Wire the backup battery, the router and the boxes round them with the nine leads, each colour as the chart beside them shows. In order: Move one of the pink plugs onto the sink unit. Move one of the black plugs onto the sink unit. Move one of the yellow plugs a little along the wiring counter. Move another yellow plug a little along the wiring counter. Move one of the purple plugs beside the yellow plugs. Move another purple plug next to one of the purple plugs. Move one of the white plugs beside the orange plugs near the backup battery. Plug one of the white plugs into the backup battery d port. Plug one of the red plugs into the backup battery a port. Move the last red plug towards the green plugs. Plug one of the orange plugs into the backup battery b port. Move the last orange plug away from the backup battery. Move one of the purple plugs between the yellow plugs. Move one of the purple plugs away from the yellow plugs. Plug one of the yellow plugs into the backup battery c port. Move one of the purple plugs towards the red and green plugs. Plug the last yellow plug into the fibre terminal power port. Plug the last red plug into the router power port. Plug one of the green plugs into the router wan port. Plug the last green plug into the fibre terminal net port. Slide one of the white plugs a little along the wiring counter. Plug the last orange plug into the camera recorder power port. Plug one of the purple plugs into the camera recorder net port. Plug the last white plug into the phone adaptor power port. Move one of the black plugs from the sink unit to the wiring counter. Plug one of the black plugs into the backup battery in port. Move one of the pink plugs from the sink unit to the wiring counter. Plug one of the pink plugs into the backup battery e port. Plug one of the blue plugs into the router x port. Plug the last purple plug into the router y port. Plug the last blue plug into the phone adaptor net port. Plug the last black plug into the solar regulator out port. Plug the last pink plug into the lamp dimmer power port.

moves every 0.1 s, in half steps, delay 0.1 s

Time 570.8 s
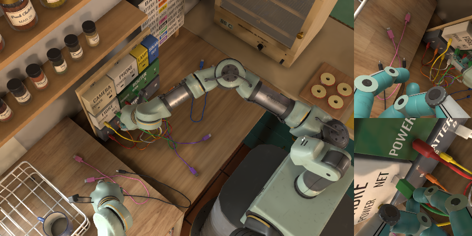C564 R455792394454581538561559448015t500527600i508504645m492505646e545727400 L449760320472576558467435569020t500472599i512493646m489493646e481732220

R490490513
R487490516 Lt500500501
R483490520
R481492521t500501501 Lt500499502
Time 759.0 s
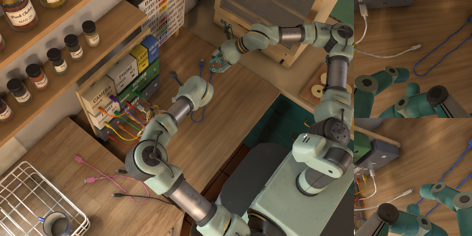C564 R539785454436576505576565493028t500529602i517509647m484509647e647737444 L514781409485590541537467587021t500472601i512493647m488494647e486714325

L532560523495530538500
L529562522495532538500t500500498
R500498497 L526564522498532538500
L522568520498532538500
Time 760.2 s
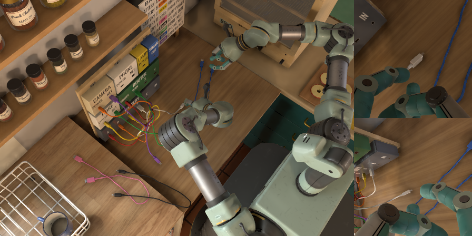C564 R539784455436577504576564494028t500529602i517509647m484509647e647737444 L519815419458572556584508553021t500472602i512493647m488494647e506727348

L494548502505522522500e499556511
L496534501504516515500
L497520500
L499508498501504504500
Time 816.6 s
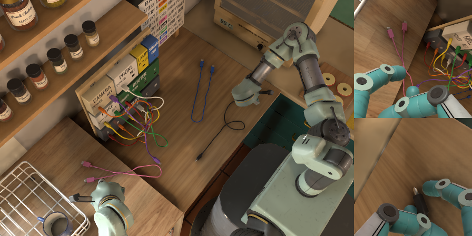C564 R589830447535577553458563435032t500528602i521509646m480507644e613739447 L449760320472577558466436569028t500471602i516491646m484490647e480734220

Ri492497501
Ri491497500
Ri499500500m501501501
Ri503502499
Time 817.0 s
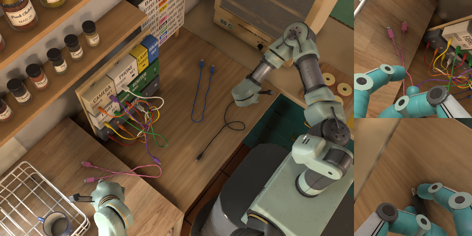C564 R589830447535577553458563435027t500528602i513506647m480508645e613739447 L449760320472577558466436569028t500471602i516491646m484490647e480734220

Ri505503499
Ri504503500m501501501
Rm501501501
Ri502502501m501501501
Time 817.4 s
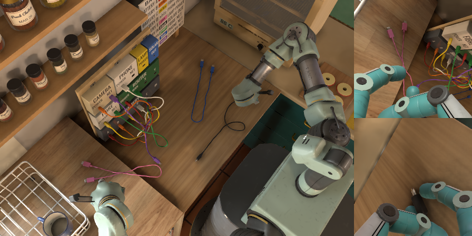C564 R589830447535577553458563435030t500528602i517508646m481509646e613739447 L449760320472577558466436569028t500471602i516491646m484490647e480734220

Ri503504501m501502501
R503494500i503505501m502503501
R503484500i504506501m502504501
R500470500500498500500i504507500m502505500
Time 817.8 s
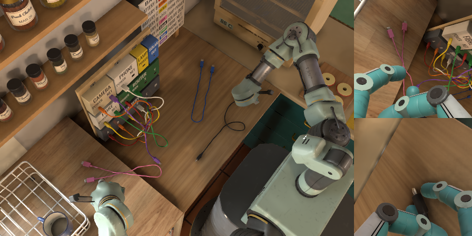C564 R589829447535577553458563435031t500528602i519511647m482511647e613738446 L449760320472577558466436569028t500471602i516491646m484490647e480734220

R494452500501492502500i502503500m500502500
R482442500501484502500i499498499m499499499
R476448499501478502500i497496500m499497500
R482466500i497496500
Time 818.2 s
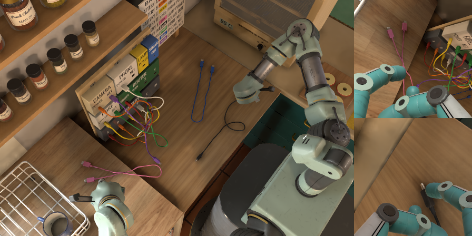C564 R587822447531577555462563433033t500528602i520513647m482512646e614732446 L449760320472577558466436569028t500471602i516491646m484490647e480734220

hold
hold
hold
hold
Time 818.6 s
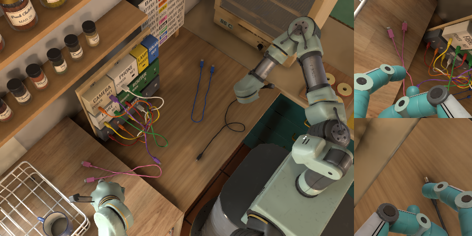C564 R585820447528577557465563431031t500528602i518511647m482511647e614731446 L449760320472577558466436569028t500471602i516491646m484490647e480734220

hold
hold
R493492498500492500500
R482482500500484500500
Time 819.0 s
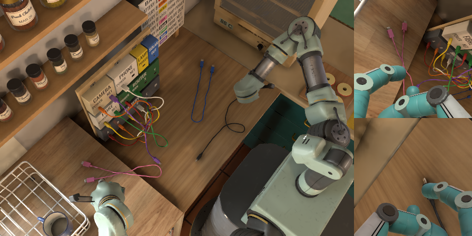C564 R585820447528577557465563431031t500528602i518511647m482511647e614731446 L449760320472577558466436569028t500471602i516491646m484490647e480734220

R464470501500470500500
R452462501502460499500
R443458501502452499500
R441458498502450499500
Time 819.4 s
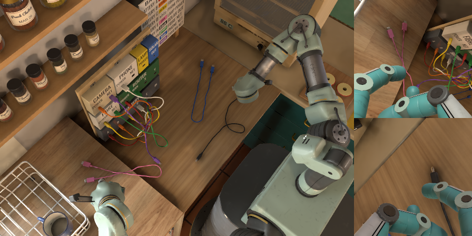C564 R578815447517577561479564426031t500528602i518511647m482511647e612726445 L449760320472577558466436569028t500471602i516491646m484490647e480734220

R438460497500450500500
R436462496500450500500
R437466493501450502500
R435468492501448502500
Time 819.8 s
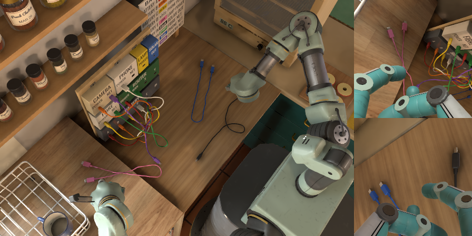C564 R567809447500577564500564423031t500528602i518511647m482511647e612721443 L449760320472577558466436569028t500471602i516491646m484490647e480734220

R436472489501448502500e511498501
R437476487500448500500e515504503
R437480485500450500500e519518507
R438482482500450500500e516518507
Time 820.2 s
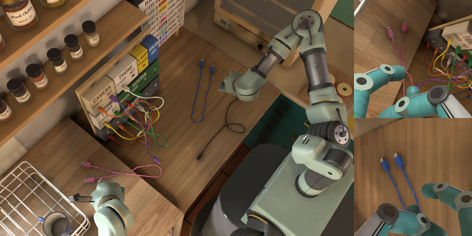C564 R556805445482577561522564426031t500528602i518511647m482511647e614721443 L449760320472577558466436569028t500471602i516491646m484490647e480734220

R438484479500450500500e514516507
R441486476498448501500e518518506
R443488472500448503500e515524506
R445490468500448503500e516522507
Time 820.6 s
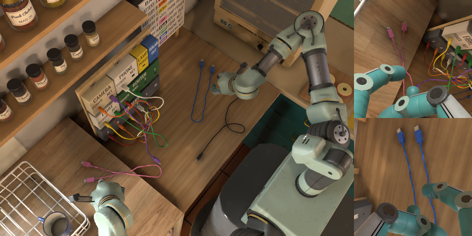C564 R545803441466577554542564435030t500528602i518511647m482511647e616724444 L449760320472577558466436569028t500471602i516491646m484490647e480734220

R448490466501448502500e509524505
R452494462500448500500e515530508
R457494458500450500500
R463496456498450501500
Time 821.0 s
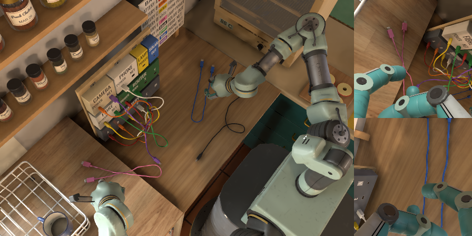C564 R537802435452577542558564450031t500528602i518511647m482511647e618728445 L449760320472577558466436569028t500471602i516491646m484490647e480734220

R467496455500450503500
R473500452498448501500e517526504
R477500451500448500500e514526504
R483502449500448500500e514522504
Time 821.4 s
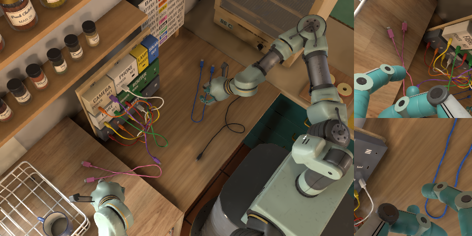C564 R531802427442577527570564468030t500528602i518511647m482511647e620731446 L449760320472577558466436569028t500471602i516491646m484490647e480734220

R488502448500448500500e510508502
R491504445498448501500e508514501
R493506445498450501500e510520502
R495508444498450501500
